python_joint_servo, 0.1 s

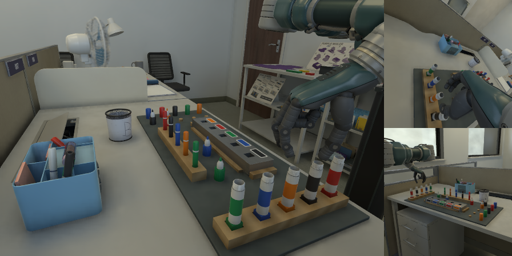R joints 91 -10 -97 74 -119 104 -59, 540 170 144, 0 0 -100, 77 -64 0, 36, tips 15 21 124, 23 72 125, 6 72 125, -10 40 66, -22 39 59. Torso joints 624. Base. Camera 840 393 304, -38 -85 -36, -92 40 3
arm.servo_j([1.586, -0.168, -1.695, 1.296, -2.069, 1.808, -1.022])
arm.gripper.move(0.036)
arm.move_thumb(0.015, 0.021, 0.124)
arm.move_index(0.023, 0.072, 0.125)
arm.move_middle(0.006, 0.072, 0.125)
arm.move_ring(-0.010, 0.040, 0.066)
arm.move_little(-0.022, 0.039, 0.059)
torso.move(0.624)
base.move(0.000, 0.000, 0.000)

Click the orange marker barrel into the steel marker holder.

arm.servo_j([1.582, -0.161, -1.703, 1.292, -2.079, 1.793, -1.026])
arm.move_little(-0.021, 0.039, 0.060)
